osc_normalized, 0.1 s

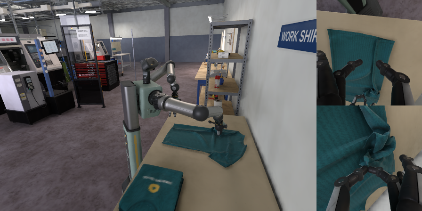R 585 -350 59, 46 27 -85, 73 43 53, 0, tips 0 -12 143, 23 78 145, 0 3 141, -23 78 145. L 277 -84 204, 0 0 -100, 63 78 0, 32, tips 0 25 145, 23 -101 131, 0 -24 147, -23 -103 129. Base. Camera -370 -1327 822, 34 87 -36, 93 -38 -3

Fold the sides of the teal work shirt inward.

[-0.007, -0.023, 0.011, 0.000, 0.000, 0.000, 1.00, 0.000, 0.000, 0.000, 0.000, 0.000, 0.000, 0.000, 0.000, 0.000, 0.000, 0.000, 0.000, 0.000, 0.000, 0.000, 0.000, 0.000, 0.000, 0.50, 0.000, 0.000, 0.000, 0.000, 0.000, 0.000, 0.000, 0.000, 0.000, 0.000, 0.000, 0.000, 0.000, 0.000, 0.000]
